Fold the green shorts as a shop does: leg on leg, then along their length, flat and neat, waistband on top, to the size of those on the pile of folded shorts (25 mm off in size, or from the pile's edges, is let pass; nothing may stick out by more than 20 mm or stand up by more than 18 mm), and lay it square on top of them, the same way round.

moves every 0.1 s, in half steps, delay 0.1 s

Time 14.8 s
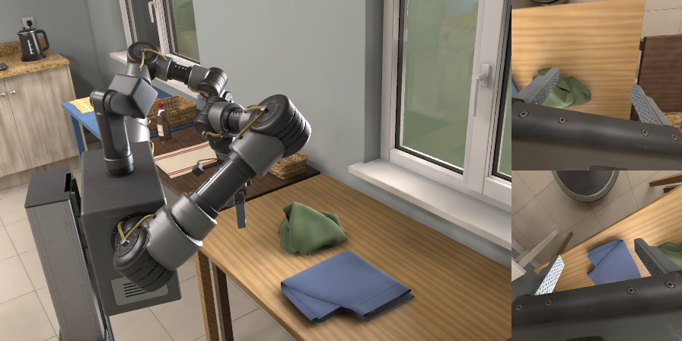C525 R475682570500600500473500596110e506601517 L461698692500600500473500596110e403605691

hold
B500500502
B500500507
B500500515
B500500523
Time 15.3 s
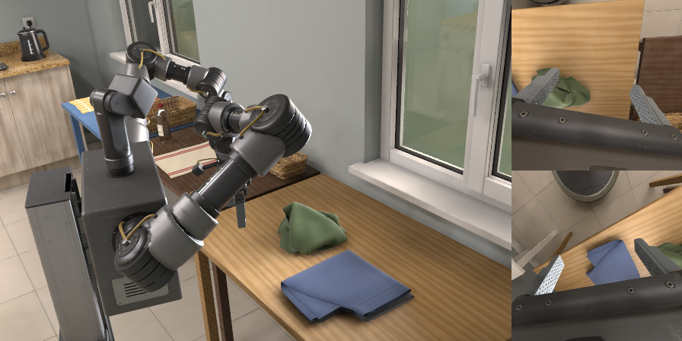C525 R475682571500600500472500596110e506601518 L460698692500600500472500596110e402605691

L497500501 B500500531
B500500537
L497500501 B500500544
B500500550
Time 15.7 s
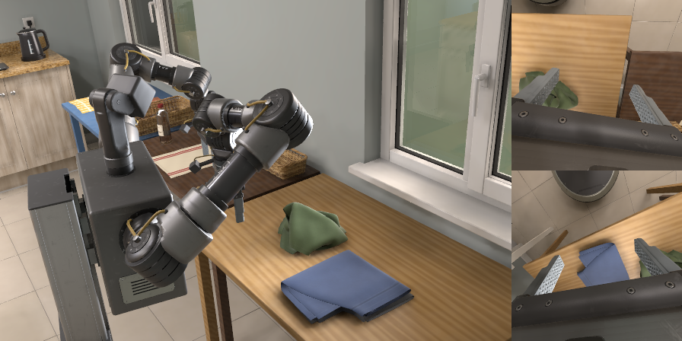C525 R472682578500600500463500593110e508601527 L445698698500600500463500593110e390605691

B500500556
L498500499 B500500561
R497500501 B500500567
B500500571
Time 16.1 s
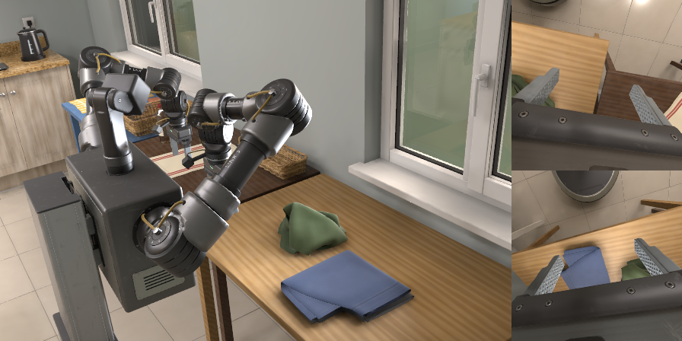C525 R465682590500600500448500585110e509601545 L418698703500600500448500585110e366605687

L498498499 B500500575
L498498499 B500500578
B500500582
B500500582
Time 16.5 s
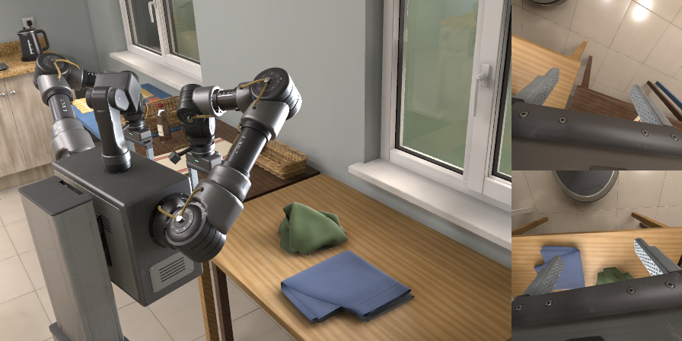C525 R452682603500600500430500571110e506601569 L381698703500600500430500571110e334605676

B500500584
B500500586
B500500585
B500500585
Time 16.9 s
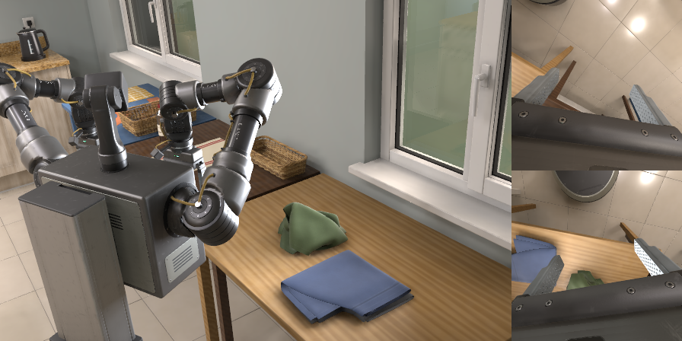C525 R433682616500600500413500548110e493601601 L337698691500600500412500548110e297605649

B500500583
B500500581
B500500580
B500500576
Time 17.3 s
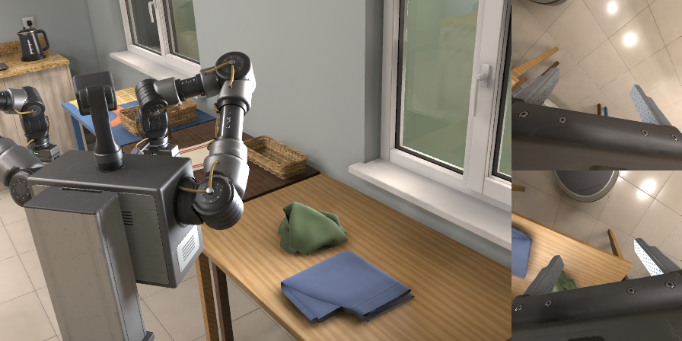C525 R417682621500600500404500529110e481601617 L307698674500600500404500529110e279605628

B500500574
B500500568
B500500562
B500500557
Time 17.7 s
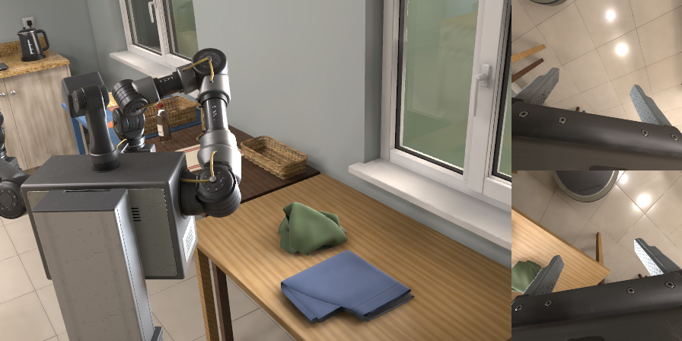C525 R399682623500600500400500506110e459601635 L279698649500600500400500506110e261605594

B500500552
B500500546
L502500501 B500500538
R502500501 B500500531
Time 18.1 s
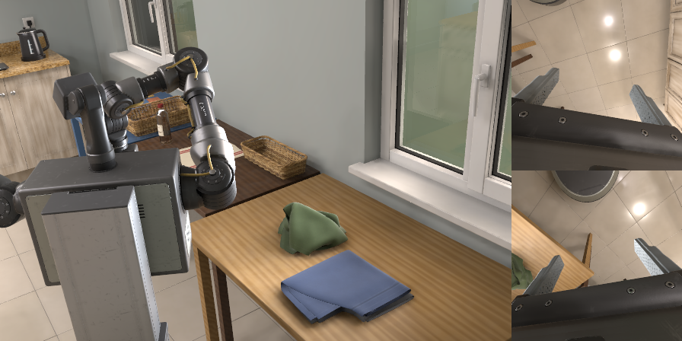C525 R388682622500600500400500492110e446601642 L266698631500600500400500492110e256605574

R504500501 B500500524
B500500517
L503498503 B500500510
B502500503
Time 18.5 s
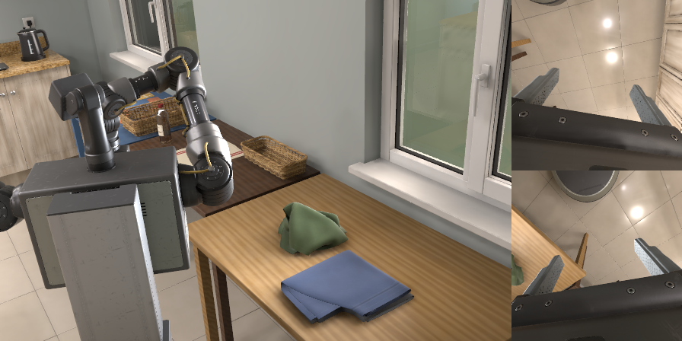C525 R384682621500600500401500486110e440601645 L261698623500600500401500486110e254605566

B509500500
B520500499
B532500499
B543500499
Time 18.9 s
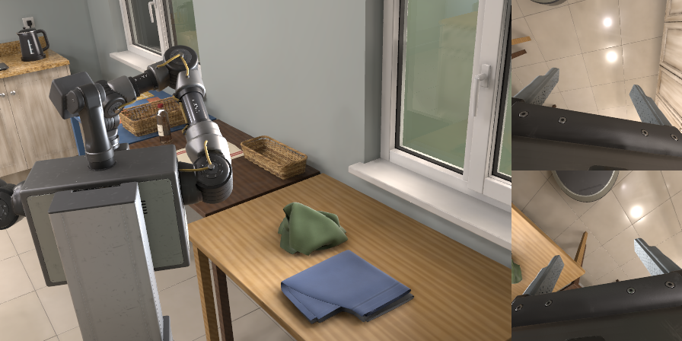C525 R383682628500600501401500486110e439601653 L261697630500600501401500486110e253605574

R499502508 B552500500
B557500500
B562500500
B566500500
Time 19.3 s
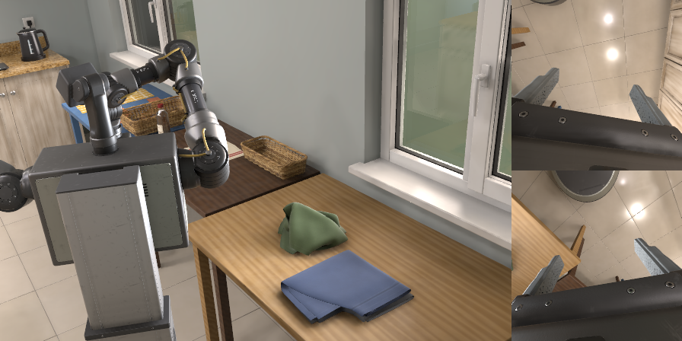C525 R380682653500600500401500486110e436601676 L257697655500600500401500486110e250605598

B567500500
B566500500
B564500500
B557500500
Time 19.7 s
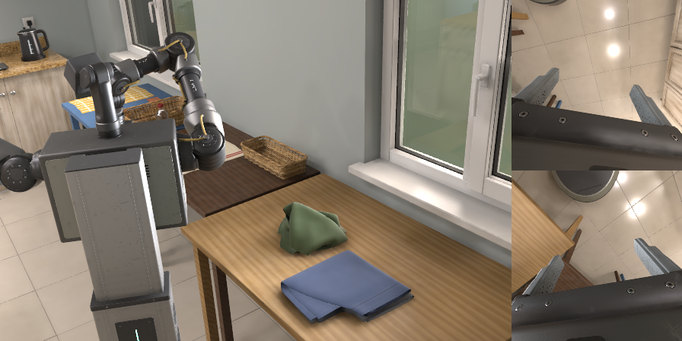C525 R376682678500600500401500486110e433601698 L254698680500600500401500486110e247605619

B550500500
B541500500
R502498494 B531500500
B520500500
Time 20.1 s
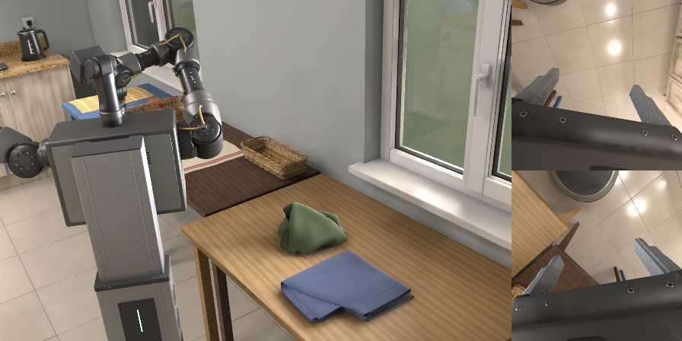C525 R373682698500600500401500486110e430601719 L251698700500600500401500486110e244605641

hold
B501500496
B500500490
B500500482
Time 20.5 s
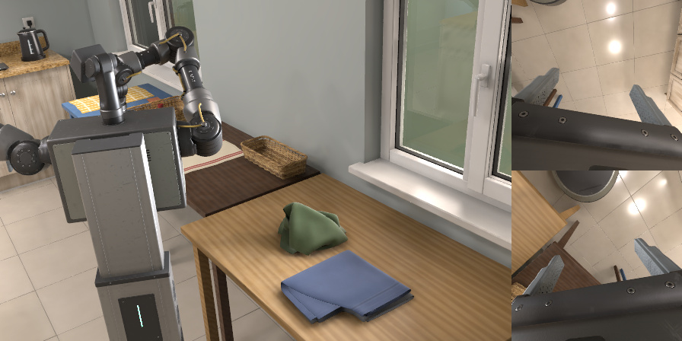C525 R373682700500600500401500487110e430601724 L251698704500600500401500487110e243605646

B500500474
L502502507 B500500467
B500500460
L503498499 B500500454
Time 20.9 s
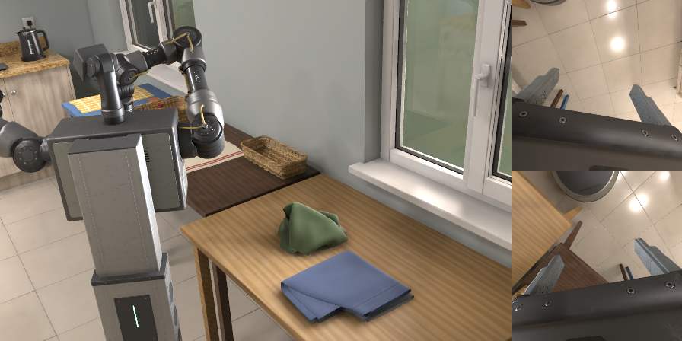C525 R381682702500600500400500497110e440601720 L259698718500600500400500497110e246605661

R503498497 B500500447
B499500442
L503500503 B500500436
B500500430
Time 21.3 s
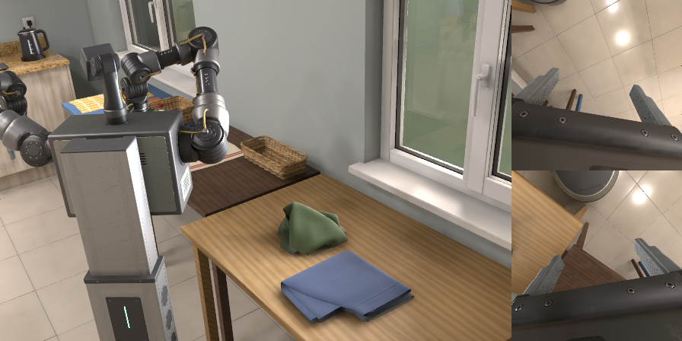C525 R393682702500600500401500511110e451601713 L274698735500600500401500511110e252605678

B500500426
B500500424
B500500422
B500500417
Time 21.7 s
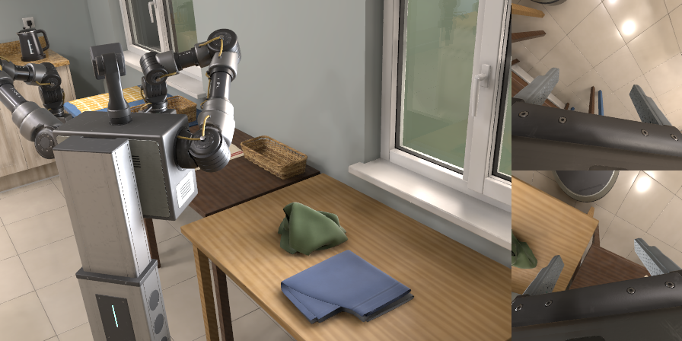C525 R410682699500600500405500533110e469601697 L302698758500600500405500533110e267604706

B500500416
R503500499 B500500414
B500500414
B500500414
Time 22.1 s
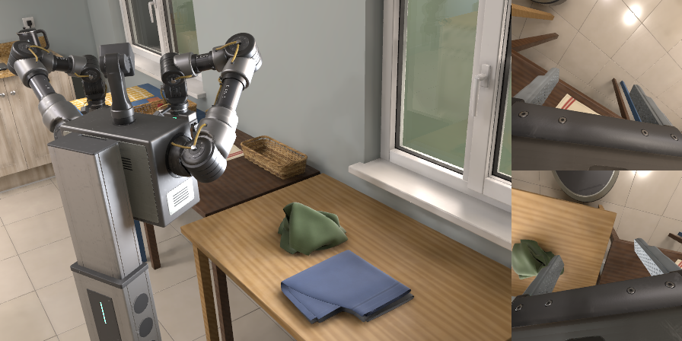C525 R431682691500600500419500558110e488601669 L344698777500600500418500558110e299604740

B500500416
B500500416
B500500419
B500500422
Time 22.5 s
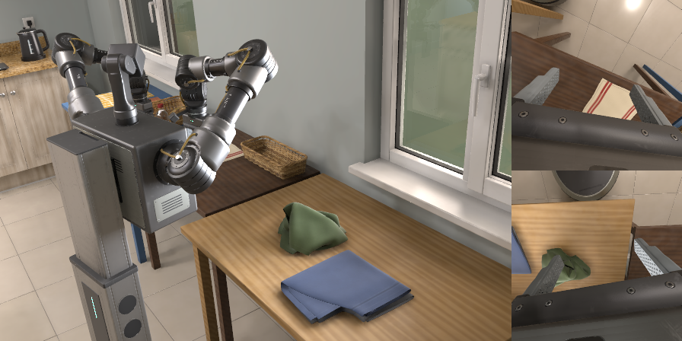C525 R446682678500600500435500576110e497601643 L383698783500600500435500576110e331604758

B500500425
R498500499 B500500430
B500500433
B500500439
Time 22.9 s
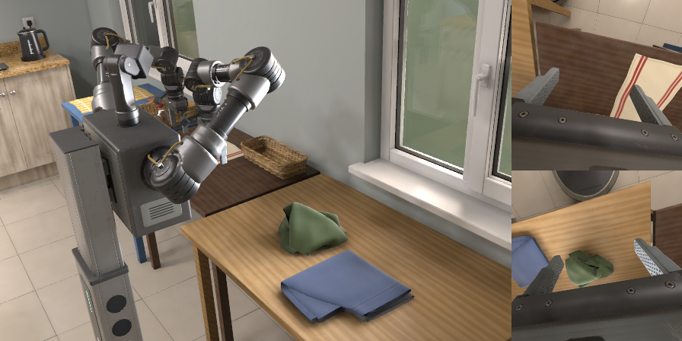C525 R457682665500600500453500588110e498601620 L417698781500600500453500588110e361604768

B500500444
B500500450
B500500458
L497500501 B500500464
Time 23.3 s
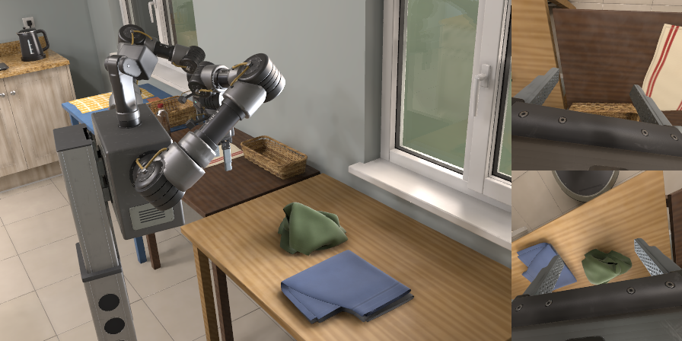C525 R462682655500600500465500594110e497601607 L438698776500600500465500594110e378604770

B500500471
R499500502 L497500501 B500500478
B500500485
L496500501 B500500493
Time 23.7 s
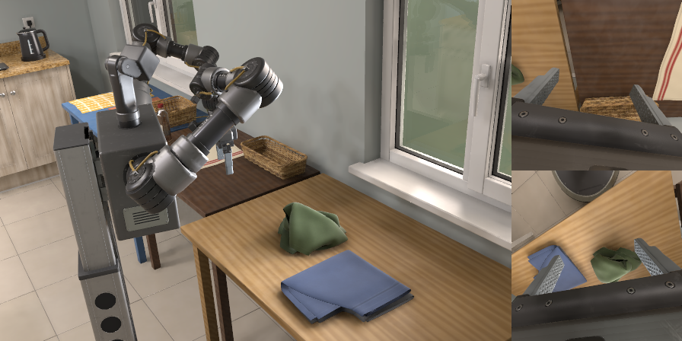C525 R464682649500600500473500596110e495601597 L450698771500600500473500596110e392605771

hold
hold
L500498500
hold
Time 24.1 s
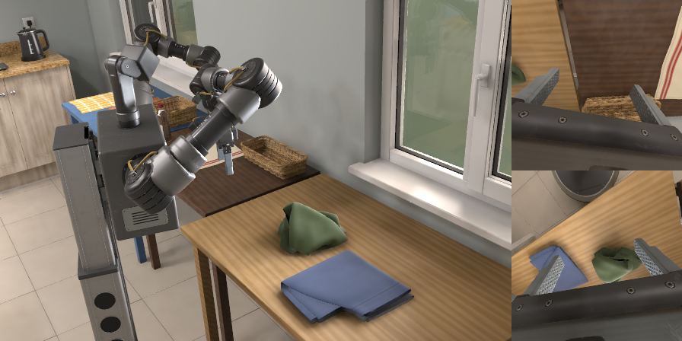C525 R464682649500600500474500597110e495601596 L451698771500600500474500596110e393605771

hold
hold
L500500500
hold
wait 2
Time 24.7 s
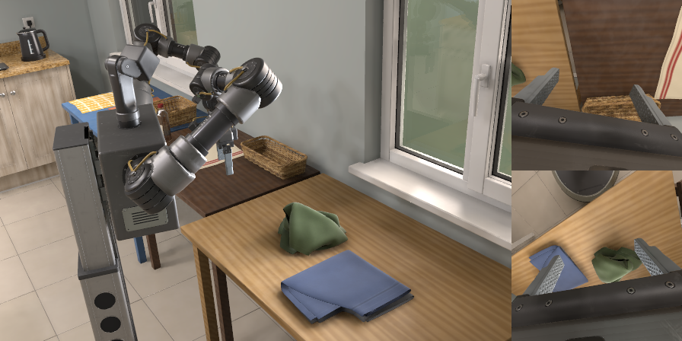C525 R464682649500600500474500596110e495601596 L451698771500600500474500596110e393605771

hold
L498500499
L496500501498500499500
L492500504494500498500
L488498504491500497500
L483500505489502496500
L480502503487502495500
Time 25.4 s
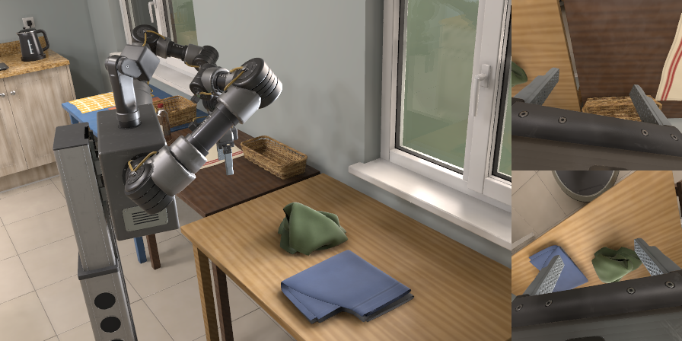C525 R464682649500600500474500596110e495601596 L449697772502600496474505596110e388607772

L480506501484504492500
L479508499480504491500
L481510495476506489500e447558523
L483512489473508486500e449570524
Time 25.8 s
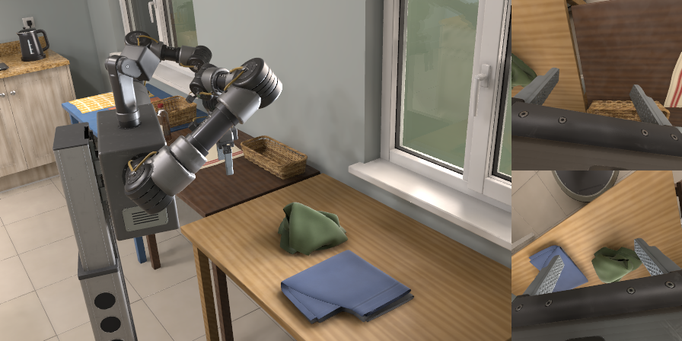C525 R464682649500600500474500596110e495601596 L446698772506599486476515596110e382612775

L487516483470512483500e451580524
L493518474466516481500e459584523
L500520464463518478500e466594522
L510520455462522475500e478598520
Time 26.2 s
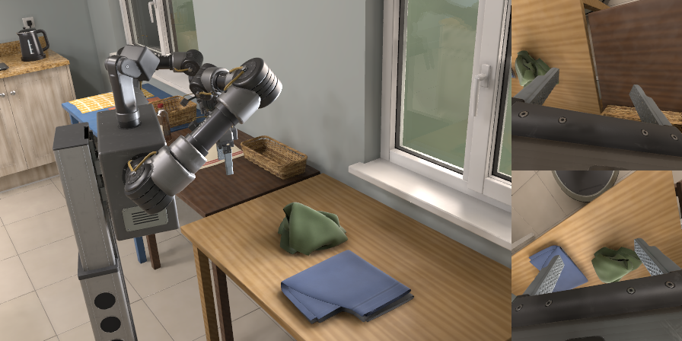C525 R464682649500600500474500596110e495601596 L443701769515593466486536592110e372627780

L521518444460526470500e492606516
L530512434459532466500e506612517
L541508428459536461500e526616512
L552504421462540458500e548614509
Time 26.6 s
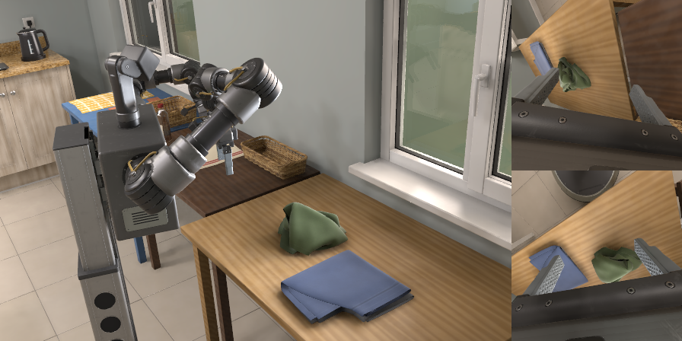C525 R464682649500600500474500596110e495601596 L446705759523576440511560580110e370648783

L561502416463542455500e564610504
L568502412469544452500e584602499
L574506408474548450500e601584492
L579510407481550446500e614566486
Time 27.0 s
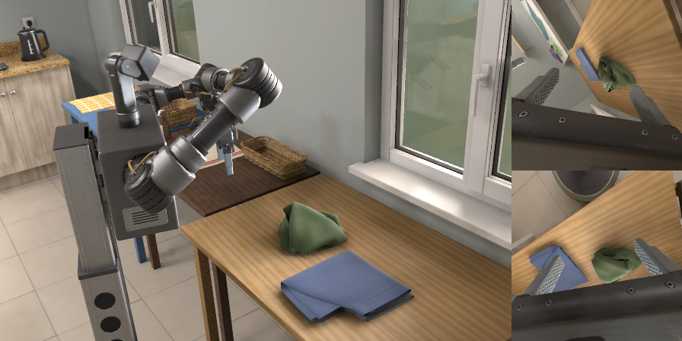C525 R464682649500600500474500596110e495601596 L458705743522551417550567555110e381669784

L581514406488550445500e622546481
L580518404495550443500e629534475
L578520403500550442500e631512469
L574518402505552440500e632492465
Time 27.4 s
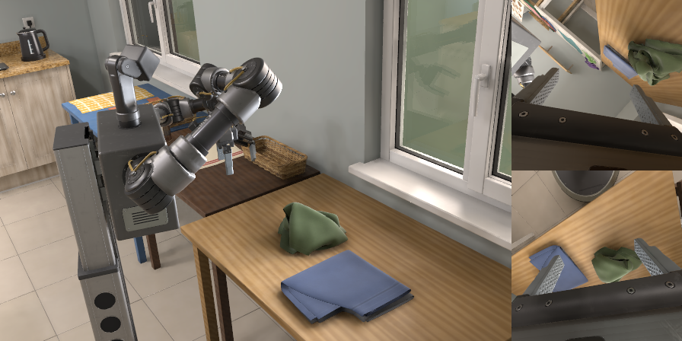C525 R464682649500600500474500596110e495601596 L473708725507537407585546525110e405680780

L571514405509554440500e632470459
L564512413513554441500e630458454
L558508423516554444500e621440449
L554506435520556446500e616426440
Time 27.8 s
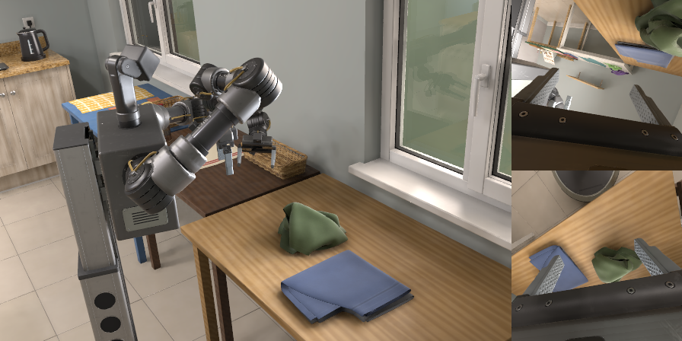C525 R464682649500600500474500596110e495601596 L487711706489542410599507491110e432676773

L550502450524556447500e604414436
L547500464526554448500e589412437
L547496481527554450500e576404432
L548492496531556450500e567400429
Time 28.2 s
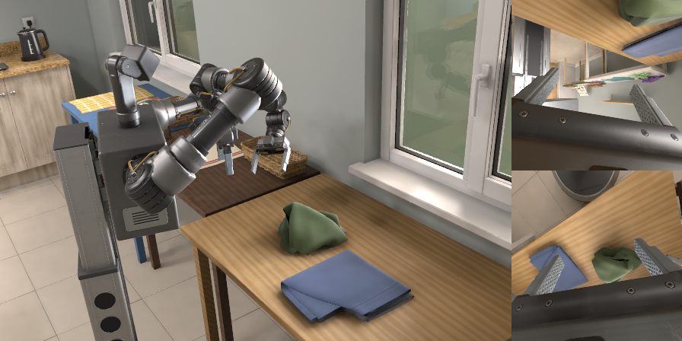C525 R464682649500600500474500596110e495601596 L497712696476561424586477454110e452660761

L551490512533556450500e553398432
L551488525535556451500
L551488536536556454500
L551488542535554455500
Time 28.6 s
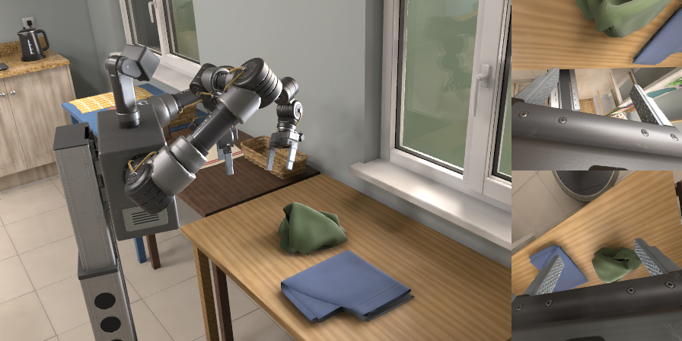C525 R464682649500600500474500596110e495601596 L507710697475582449552467421110e464641747

L547486545533552461500
L544486544531548467500
L540486542529544472500
L535486538526538475500
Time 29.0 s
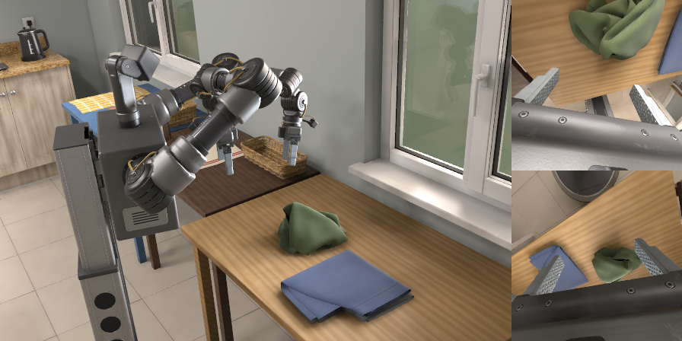C525 R464682649500600500474500596110e495601596 L517707707488597479508480402110e467627737

L531484533522532480500
L525486526521528484500
L520488520517522489500
L513490516512516491500
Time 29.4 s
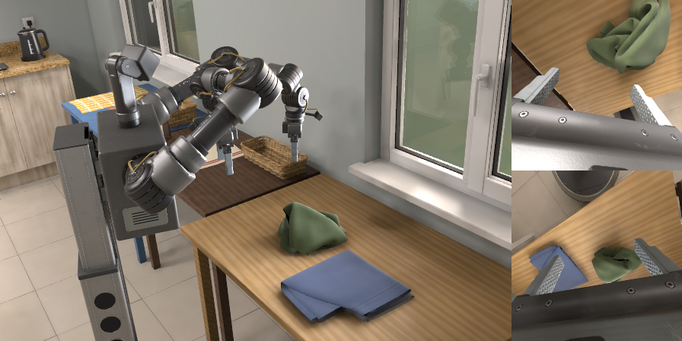C525 R464682649500600500474500596110e495601596 L523705713497600496485495401110e467622733

L509492510506508496500
L503498503503504499500
hold
hold
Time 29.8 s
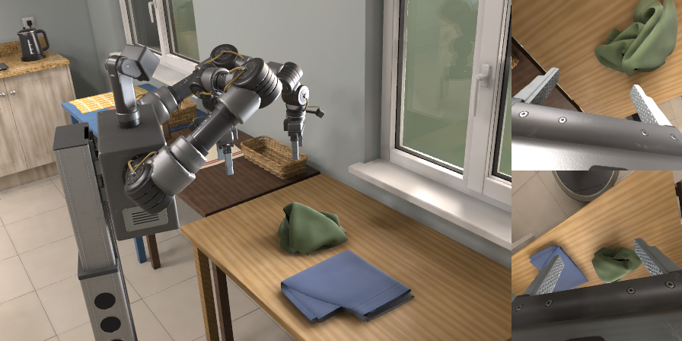C525 R464682649500600500474500596110e495601596 L525703714500600500479500402110e467621732

hold
R506502496501504503500 L500504500500500500460
R511504493503508503500e509498476 L503510499500502500460
R519508488505514508500e515498459 L505518498500504500460
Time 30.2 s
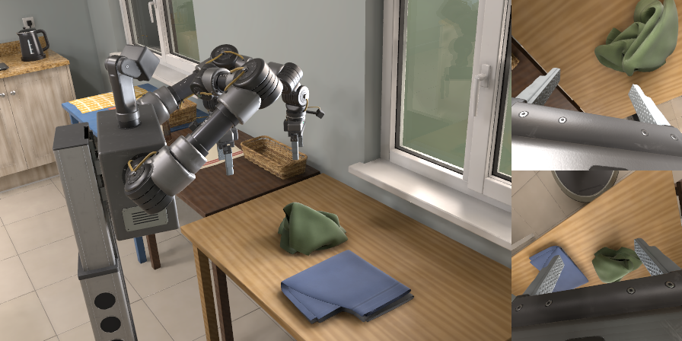C525 R465682649499600500475499597110e495601596 L525704714500600500479500402099e467621732

R527510484509520510500e524506445 L508526496500504500468
R535514479512526515500 L510532497500506500500
R541516477513528516500 L512538496500506500500
R543516475513530517500 L514540497501506498500
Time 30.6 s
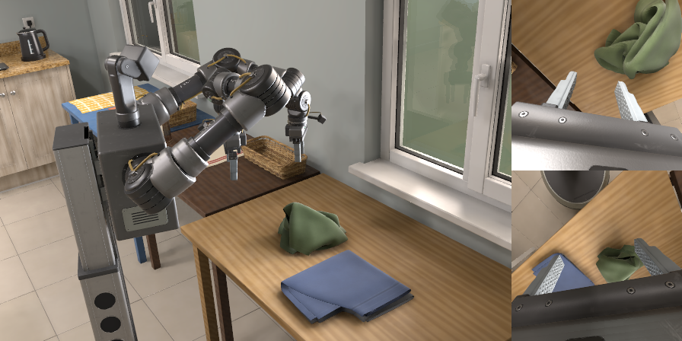C525 R470685646492599507490492599110e500603586 L526709714500600500476500403060e469624732

R546518474515532518500 L514542497501508498500
R546520474515534518500 L512542496500508500500
R546520474515534518500 L513542494500508500500
R545520476515534518500 L513542494500508500500
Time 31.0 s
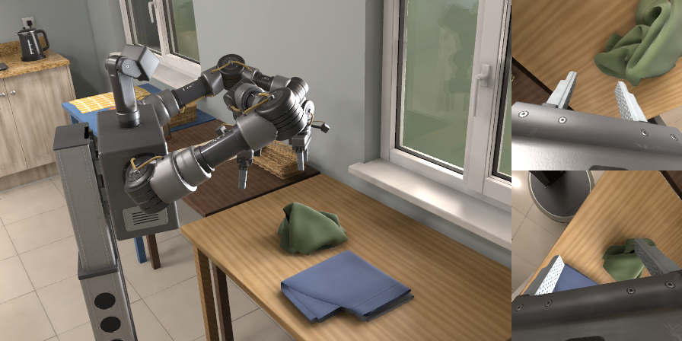C525 R480689640482596521516481597110e510616565 L529719713500600500470500405060e472631729

R547520477515534518500 L512542496500508500500
R547520477514532520500e516568416 L512544496500508500500
R547520477513530522500 L512542496501508498500
R545520476512526526500 L511542498501508498500
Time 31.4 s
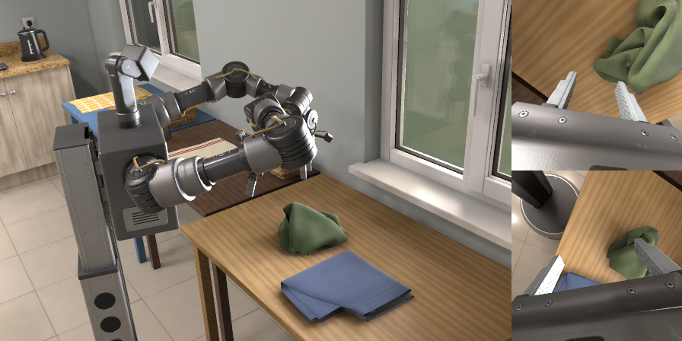C525 R488692636476591533537477590110e513625553 L531726712500600500466500406060e474635727

R543522475513524528500 L512542496500508500500
R542522477512522530500 L512544496500508500500
R543524475514522533500 L514544497500506500500
R545524476514522533500 L514542497501506498500
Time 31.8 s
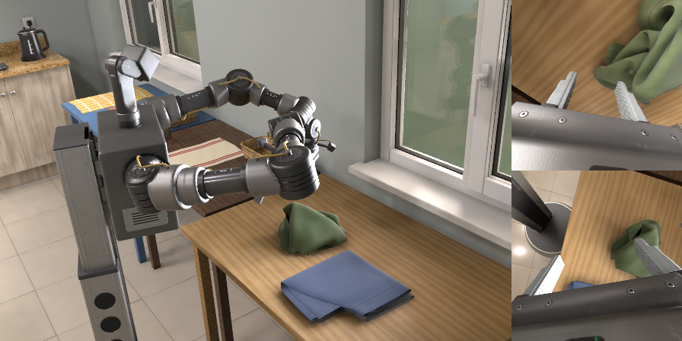C525 R497696631466582545555479581110e513638539 L534735712500600500461500408060e477641724

R545524476514522533500 L512542496501508498500
R544522478512522530500 L512542496500508500500
R544524478512522530500 L512542496500508500500
R542524479512522530500 L512542496500508500500
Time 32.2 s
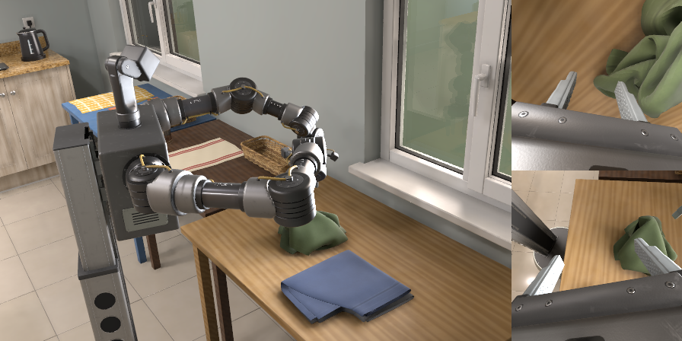C525 R506701627457569558570486570110e511649528 L537743711500600500456500410060e479648720

R542524479512520530500 L512540496500508500500
R537520480510518525500 L510536497500506500500e504540478
R534518483509516522500 L510530497501506498500e504538482
R524514487506512517500 L507522498e503530486
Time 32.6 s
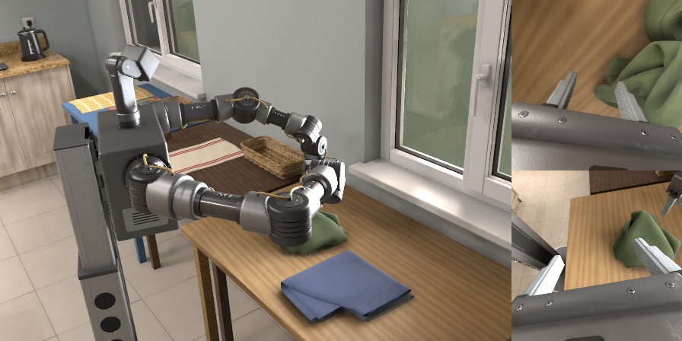C525 R514705623453556569581495559110e508658522 L539751710500600500452500412060e481655715

R515510493504508512500 L504516499e502524488
R508506496502504505500 L502508501500502500500
hold
hold
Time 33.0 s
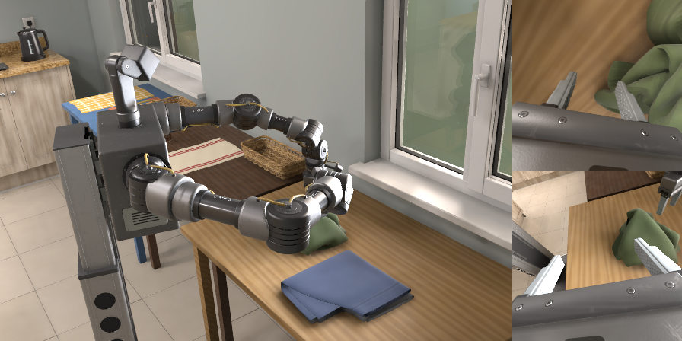C525 R517707621453550572584500555110e507662521 L540753710500600500450500413060e481660712

R500498500500500500500
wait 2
L500504500500498500500
L500508500
L499514497498498499500
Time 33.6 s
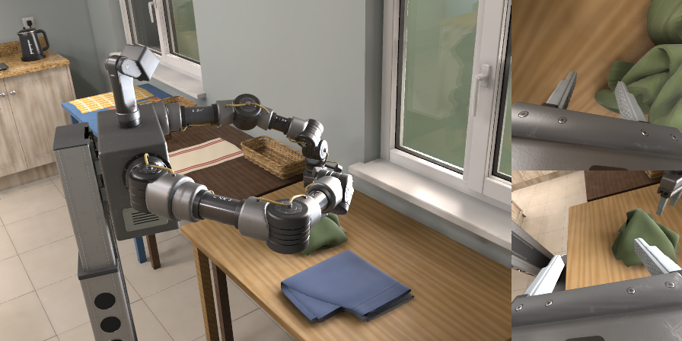C525 R517707621453550572584500555110e507662521 L540754710500600501451500413060e481661712

L499518497498496499500
L499520496
L500522494500496500500
L501522492500496500500
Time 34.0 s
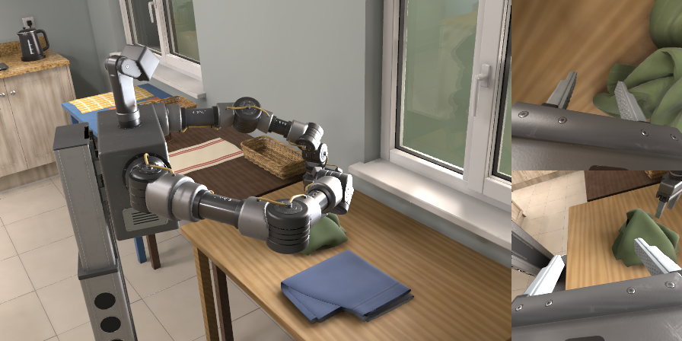C525 R517707621453550572584500555110e507662521 L540758709500600500453500412060e481664711

L500522494500494500500
L500520494
L499518491500496500500
L498516489500496500500
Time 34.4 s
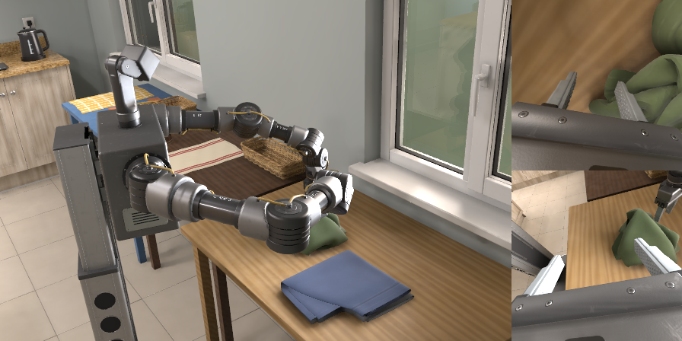C525 R517707621453550572584500555110e507662521 L540761708500600500455500411060e481667709

L496516488
L494516487
L493514485
L492514482
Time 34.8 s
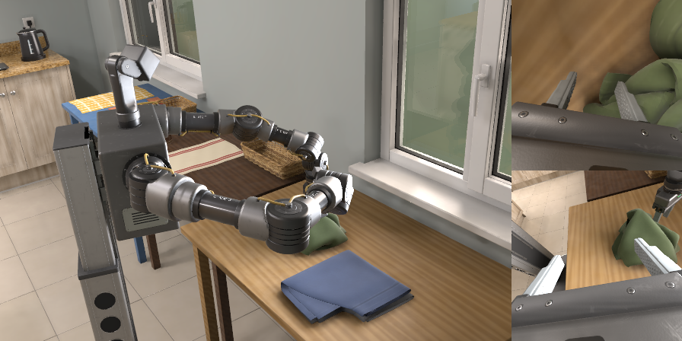C525 R517707621453550572584500555110e507662521 L539765705500600500457500410060e481669707

L492514482
L492516486
L495516492
L496518494
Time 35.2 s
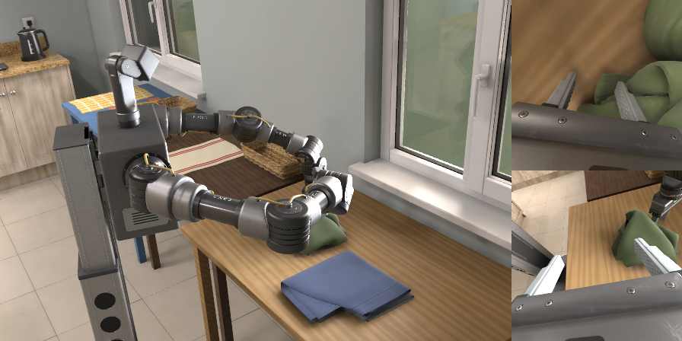C525 R517707621453550572584500555110e507662521 L538767702500600500457500410060e481671708

L497522497
L497526497
L499528497
hold
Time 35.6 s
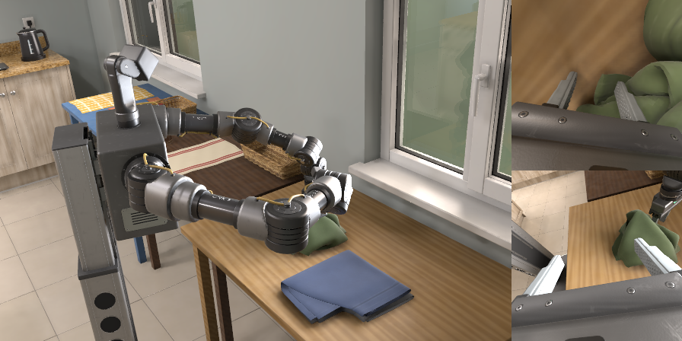C525 R516707621453550572584500555110e507662521 L537768702500600498457499410059e481672707

L499528497
hold
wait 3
L499522497
L499516497
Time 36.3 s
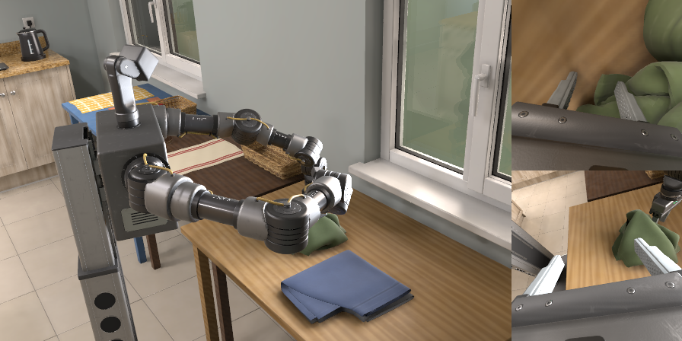C525 R516707621453550572584500555110e507662521 L537768702499600498457497410059e481672706

L499512497
L499508497
L499506497
hold
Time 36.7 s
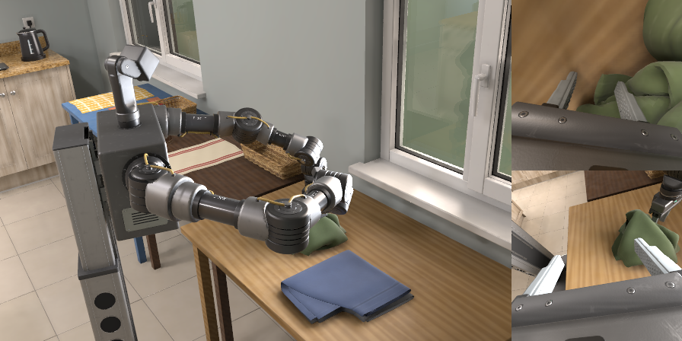C525 R517707621453550572584500555110e507662521 L537767702499600498457498410059e481671707

hold
L498508499503500499483
hold
hold
